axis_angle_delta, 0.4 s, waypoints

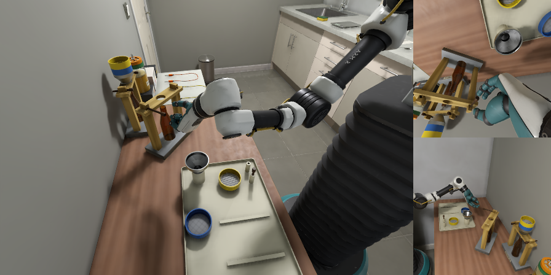R 570 -456 268, 25 -96 -8, 22 14 -96, 26, tips 15 26 125, 24 67 126, 6 68 125, -10 40 66, -21 39 59. Base. Camera 740 25 619, -37 -63 -69, -85 53 -3

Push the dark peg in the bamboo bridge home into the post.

position: -0.1 -0.3 1.6; rotation: 0.38 -0.64 -0.66 17.9; thumb: 0.0 0.0 0.0; index: 0.0 0.0 0.0; middle: 0.0 0.0 0.0; ring: 0.0 0.0 0.0; little: 0.0 0.0 0.0
base: 0.0 0.0 0.0
